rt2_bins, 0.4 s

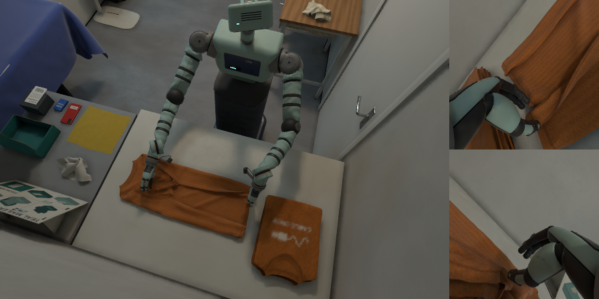R 802 -266 63, 58 0 -82, 82 0 58, 31, tips 13 18 104, 18 61 105, 4 61 105. L 688 236 48, -18 0 -98, -98 0 18, 31, tips 13 -17 105, 18 -61 105, 3 -61 105. Base. Camera 1042 201 1315, -40 -12 -91, -31 95 1

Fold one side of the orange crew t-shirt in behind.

0 119 127 150 129 135 128 158 128 128 128 128 128 128 128 128 128 130 130 144 127 119 129 157 128 128 128 128 128 128 128 128 128 128 128 128
